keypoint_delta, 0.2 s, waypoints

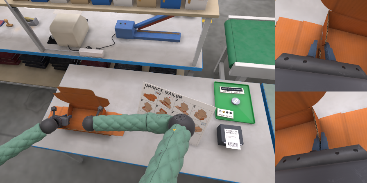R -301 1100 475, 9 86 50, 98 0 -18, 2. L -543 1093 494, 10 77 62, 99 0 -15, 24. Base. Camera 1125, -5 85 53, 100 6 0

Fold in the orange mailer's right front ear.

R502509501503502497494502498 L502509509476498506524498498 B500500500
